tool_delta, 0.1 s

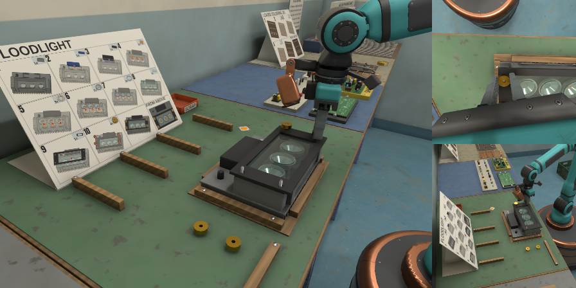R 251 296 641, 0 100 0, -29 0 -96, 24. Camera 388, 2 47 88, 100 -4 0

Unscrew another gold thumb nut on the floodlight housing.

R500500500500500429476
